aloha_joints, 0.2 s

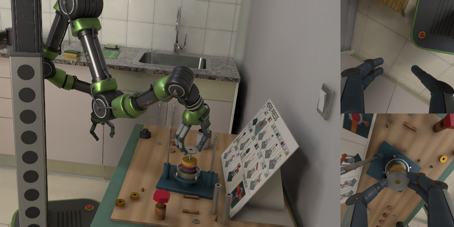R joints 56 21 103 36 -104 129, 412 -604 973, -2 -1 -100, -98 -19 2, 40, tips 0 -29 145, 12 28 146, -12 28 146. L joints 3 -29 100 0 -97 0, 232 227 641, 25 1 -97, -97 -4 -25, 59, tips 0 39 145, 12 -37 146, -12 -37 146. Torso joints 627. Base. Camera 5 -1633 1500, 28 89 -35, 96 -27 9
[0.045, -0.499, 1.738, -0.001, -1.688, 0.003, 0.47, 0.000, 0.039, 0.145, 0.012, -0.037, 0.146, -0.012, -0.037, 0.146, 0.978, 0.374, 1.804, 0.635, -1.812, 2.249, 0.32, 0.000, -0.029, 0.145, 0.012, 0.028, 0.146, -0.012, 0.028, 0.146, 0.627, 0.000, 0.000, 0.000]

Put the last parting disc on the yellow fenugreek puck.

[0.045, -0.499, 1.738, -0.001, -1.688, 0.003, 0.47, 0.000, 0.039, 0.145, 0.012, -0.038, 0.147, -0.012, -0.038, 0.147, 0.977, 0.367, 1.795, 0.633, -1.799, 2.240, 0.20, 0.000, -0.021, 0.143, 0.012, 0.021, 0.145, -0.012, 0.021, 0.145, 0.627, 0.000, 0.000, 0.000]
